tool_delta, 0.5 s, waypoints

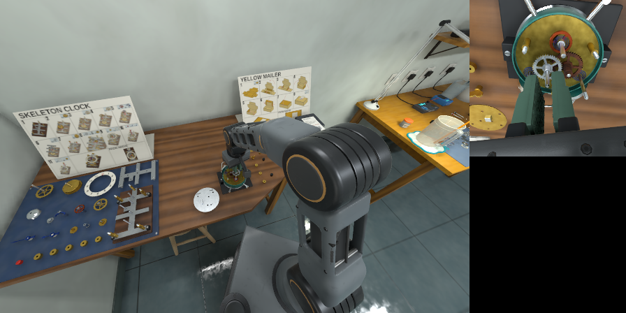R 5 554 378, 0 100 1, -85 0 -53, 12. Base. Head 17 52. Camera 643, 0 79 61, 100 0 0

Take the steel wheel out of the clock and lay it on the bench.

R500500530 B500500500
